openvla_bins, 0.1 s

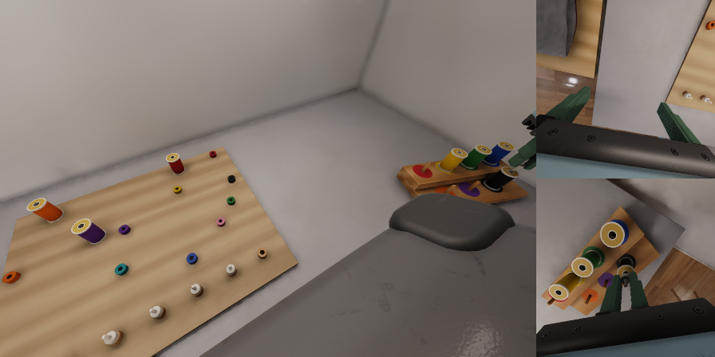R 561 -37 441, 0 64 77, 94 26 -21, 14. L -544 265 88, 0 64 77, 87 -38 32, 110. Base. Head -30 50. Camera 419, 0 -64 -77

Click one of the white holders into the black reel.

128 129 129 128 128 128 0 128 128 128 128 128 128 255 128 128 128 128 128
